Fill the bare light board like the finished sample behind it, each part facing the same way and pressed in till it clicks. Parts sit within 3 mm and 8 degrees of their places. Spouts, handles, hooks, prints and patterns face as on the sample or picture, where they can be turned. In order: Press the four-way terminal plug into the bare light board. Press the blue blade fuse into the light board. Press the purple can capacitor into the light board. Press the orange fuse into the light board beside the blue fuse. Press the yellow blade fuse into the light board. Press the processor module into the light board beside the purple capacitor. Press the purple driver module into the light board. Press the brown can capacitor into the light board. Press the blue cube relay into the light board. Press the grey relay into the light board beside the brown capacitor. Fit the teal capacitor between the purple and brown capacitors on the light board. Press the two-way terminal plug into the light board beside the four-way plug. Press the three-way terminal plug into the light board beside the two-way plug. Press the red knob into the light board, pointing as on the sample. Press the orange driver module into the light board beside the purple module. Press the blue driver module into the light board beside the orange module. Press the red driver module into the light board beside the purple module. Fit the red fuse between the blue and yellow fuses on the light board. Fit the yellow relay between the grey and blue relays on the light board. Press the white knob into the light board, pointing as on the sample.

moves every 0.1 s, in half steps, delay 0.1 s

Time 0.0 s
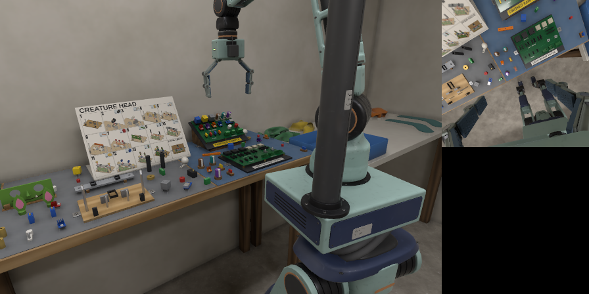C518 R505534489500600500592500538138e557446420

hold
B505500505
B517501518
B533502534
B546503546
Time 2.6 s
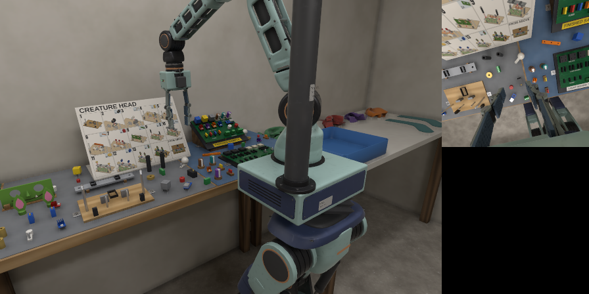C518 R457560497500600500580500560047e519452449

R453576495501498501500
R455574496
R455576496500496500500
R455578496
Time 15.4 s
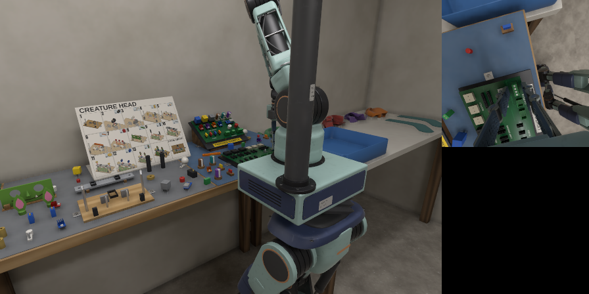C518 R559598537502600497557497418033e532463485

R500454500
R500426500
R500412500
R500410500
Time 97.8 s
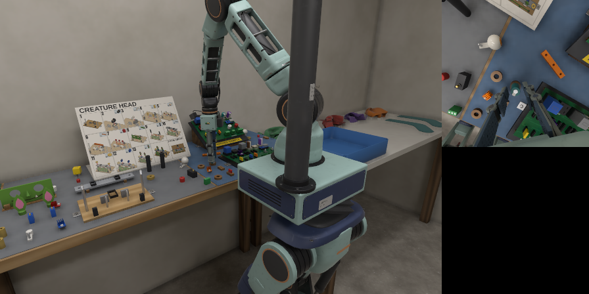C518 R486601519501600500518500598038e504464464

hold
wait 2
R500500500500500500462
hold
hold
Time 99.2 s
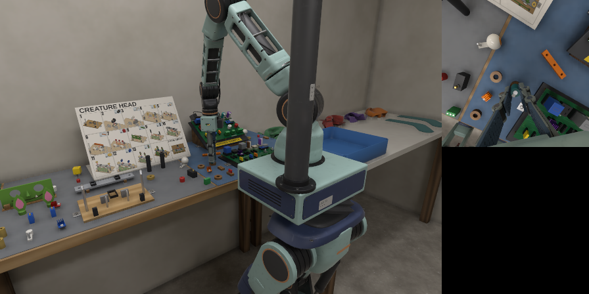C518 R486602519501600500518500598020e504465464

R512422544
R528418575
R549436603e519506537
R569464612e513518557
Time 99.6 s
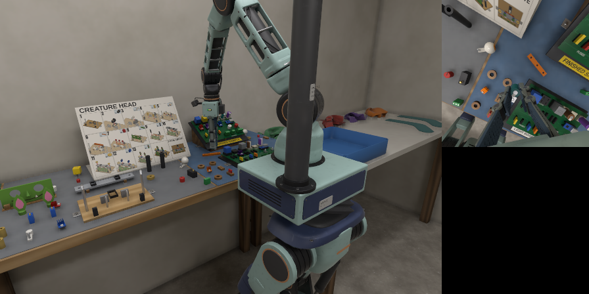C518 R489587528500600501518499598020e510461464

R586486603e519522565
R606498590e529518561
R618502567e537512550
R621504548e542506540
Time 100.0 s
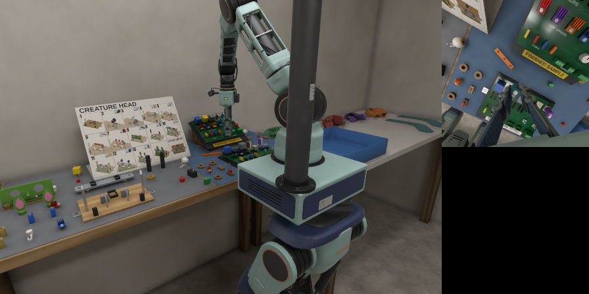C518 R507582550500600499518501598020e515465477

R618512528e543502533
R596524513e533504529
R561540505e516512526
R525542500e501516521
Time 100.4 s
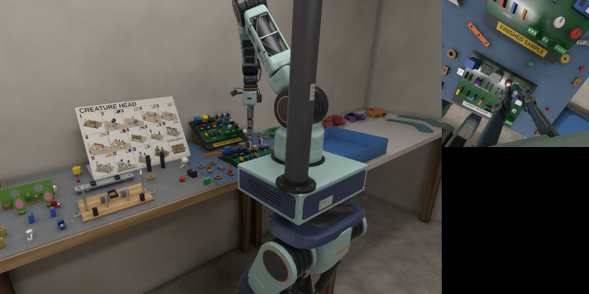C518 R532585558500600500518500598020e524466485

R507532499
R501516499
R499506499
hold
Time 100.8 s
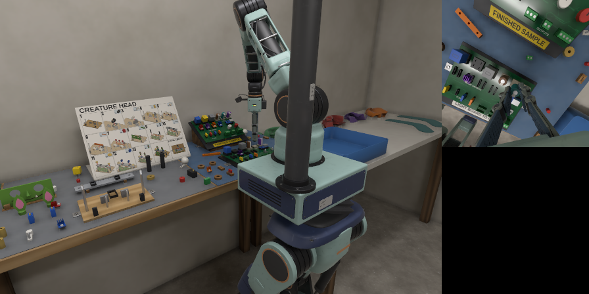C518 R535592558500600500518500598020e524469489

hold
R500500500500498500500
hold
hold
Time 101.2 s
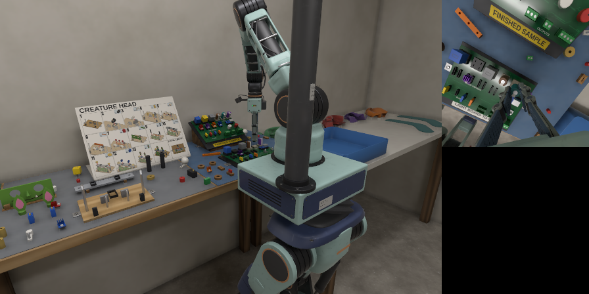C518 R535592558500600500517500598020e524469489

R500504500
R500508500499498499500
R500516500
R500520500
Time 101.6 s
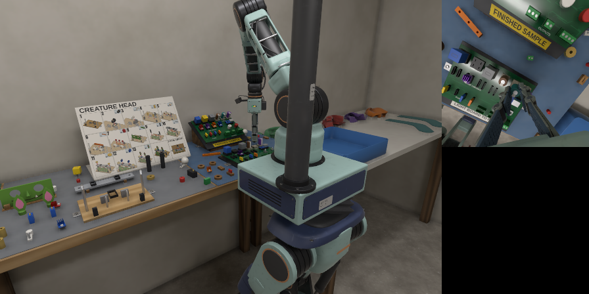C518 R535593558501600500517500599020e524469489

R501518501
R500514500
R500514500
R499520499
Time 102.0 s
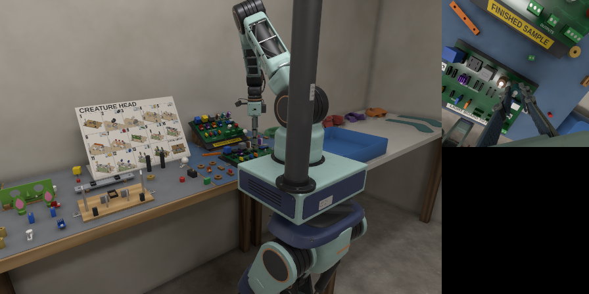C518 R535596558501600500516500599020e523471491

R499526499
R499532499
R499536499
R499540499
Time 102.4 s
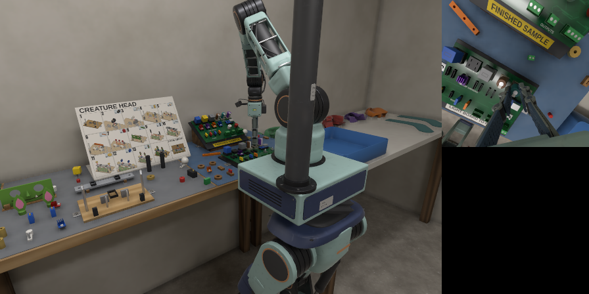C518 R535597558501600500517499599020e523471492

R499542499
hold
hold
R500514500
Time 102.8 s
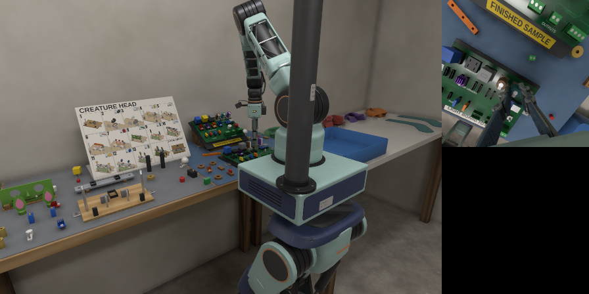C518 R535598558500600500517500599020e523472492

R500500500
R500496500
hold
hold
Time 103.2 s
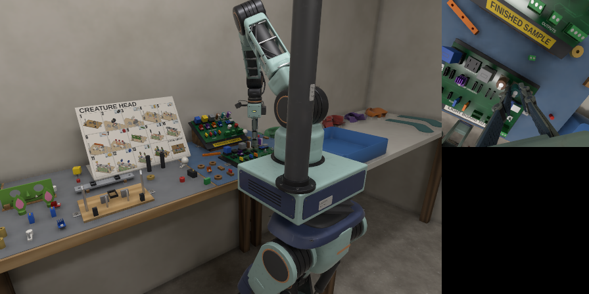C518 R535598558501600500517500599020e524472491

R500496500500498500514
hold
R500498500500500500500
hold
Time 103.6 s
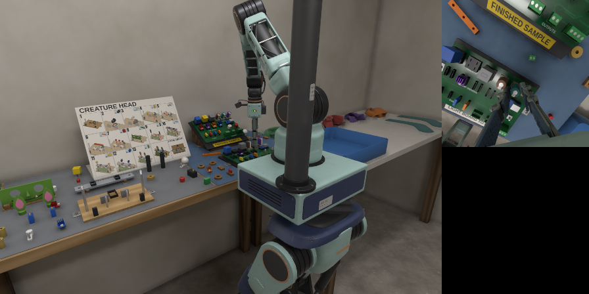C518 R535598558501600500516500599033e524471491

R500494500
R500478500
R499464501
R497454503500502500500
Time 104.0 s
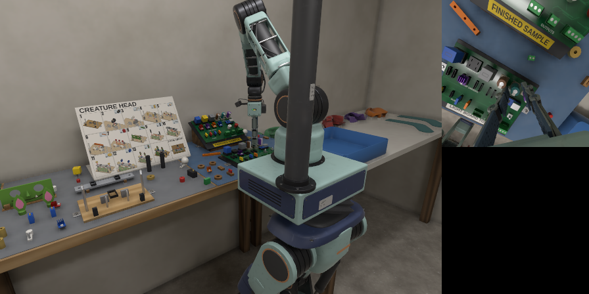C518 R535596558501600500516500599034e524470490

R488460514500510500500
R474480533500524500500e476518509
R459498556500538500500e464542526
R448506570500546500500e464556538
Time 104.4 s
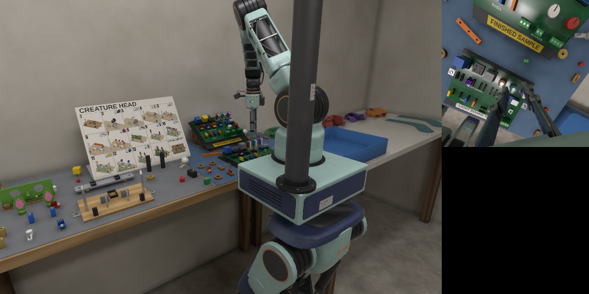C518 R533588562501600500525500597034e522469489

R454516564500542500500e471556539
R469536543501528501500e480548534
R484544524501516501500
R496536510
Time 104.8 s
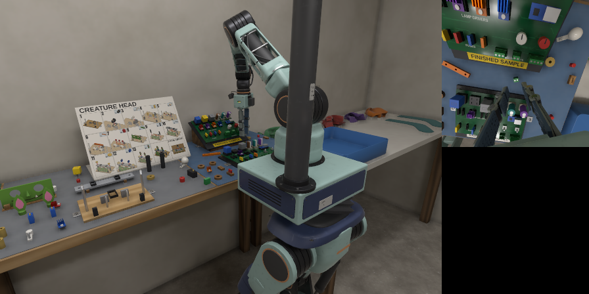C518 R523592574501600499552500586034e516481497

R499522504503502500500
hold
R499502499
hold
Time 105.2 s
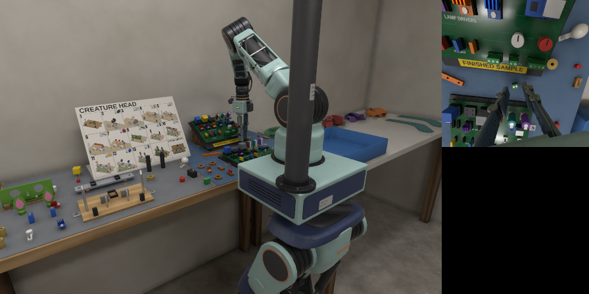C518 R522597575501600500554499584034e515485499

hold
hold
R501504499
R501512499
R500522497
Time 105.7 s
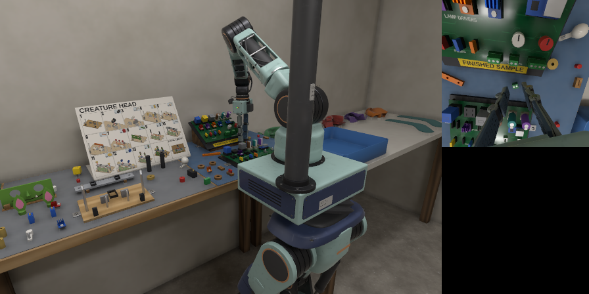C518 R522598575501600500554499584034e515484499

R499530499
R500526500
R501516501
hold
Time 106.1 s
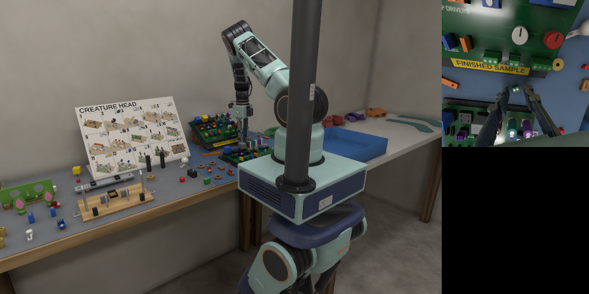C518 R522603575501600500554499584034e514487500

hold
R500500500
hold
R500500500500500500466
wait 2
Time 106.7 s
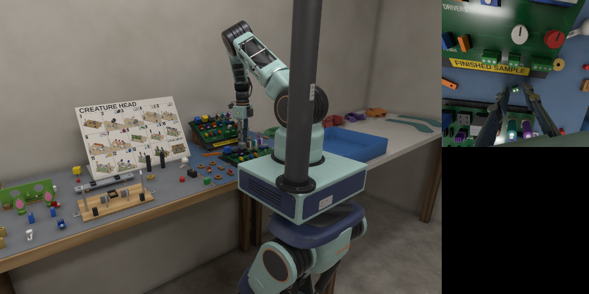C518 R522604575501600500554499584033e515487501

hold
hold
hold
hold
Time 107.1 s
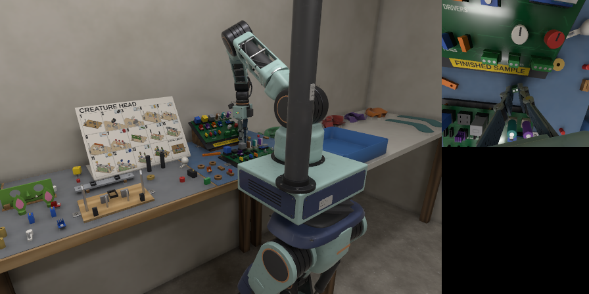C518 R522604575501600500554499584014e514487501

hold
R501498499
R501484496
R507466487500502500500
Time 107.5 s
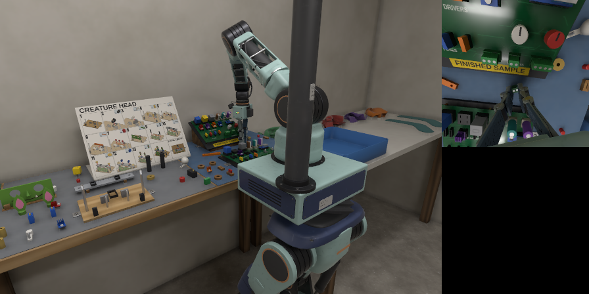C518 R522603575501600500554499584014e515487500

R523438464499510501500
R541414436499516501500
R555400408500522500500e519406415
R566402392499526499500e524408401
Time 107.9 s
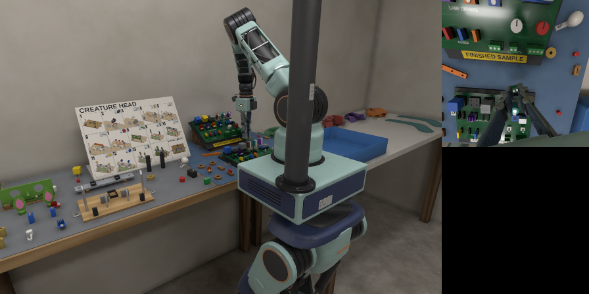C518 R527591568500600501560499580014e517475492

R570414385497528500500e539416399
R571428384496528499500
R563458395496526499500
R553484413496522499500
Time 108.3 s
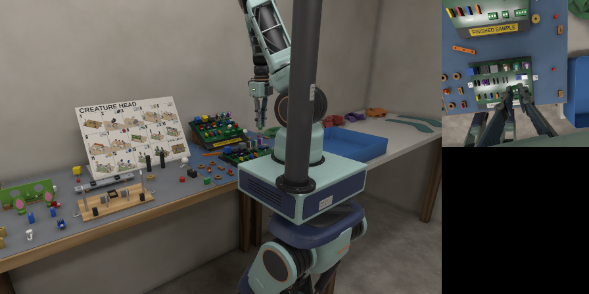C518 R542572544500600502574499567014e526456469

R536498443496514499500
R519500471497508500500
R507502490
hold
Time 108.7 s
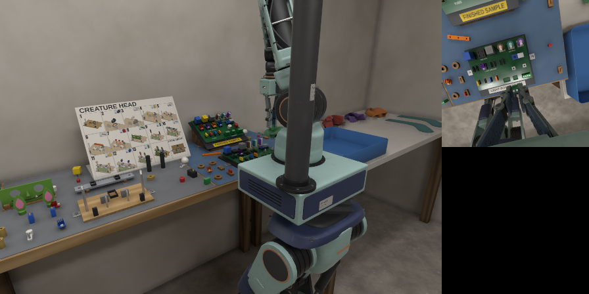C518 R550570530500600500582500558014e533450460

hold
hold
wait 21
R500504500
R500520500
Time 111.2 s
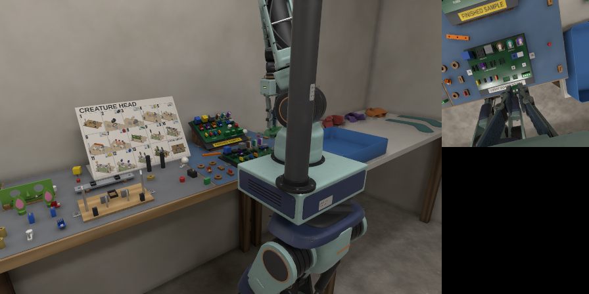C518 R550570530500600500582500558014e533450460

R500532500
R500530500
R500520500
R500510500
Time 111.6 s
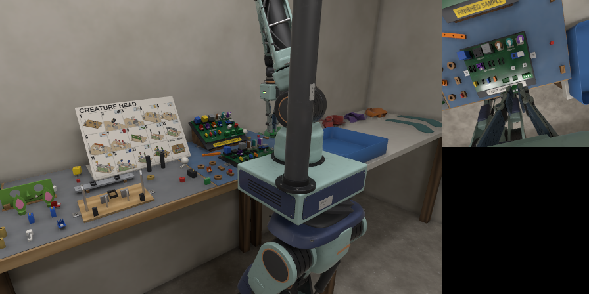C518 R551575530500600499582500557014e531452463

hold
R500500500
hold
hold
R500504500500500497500
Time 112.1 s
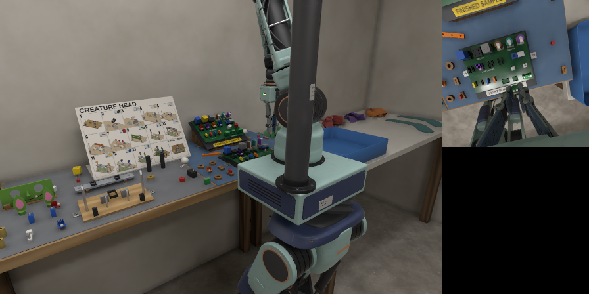C518 R550576530500600500582500558014e531452464

R499518501
R497574500
R499620501e466548583
R501596501
